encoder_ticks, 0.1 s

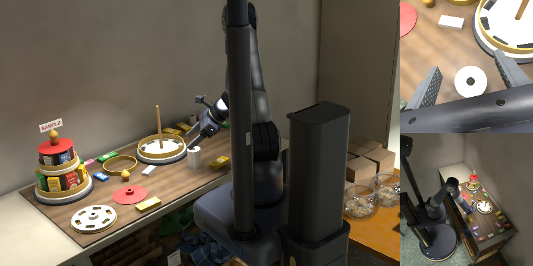R joints 28 40 109 72 48 33, 481 -44 123, 46 56 -69, 83 -55 12, 74. Torso joints 588. Base. Camera -880 810 890, 76 -50 -42, -57 -82 -6
2366,2505,3287,2871,2596,2425,74,588,0,0,2048

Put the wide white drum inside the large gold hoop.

2397,2521,3319,2959,2600,2428,74,588,0,0,2048
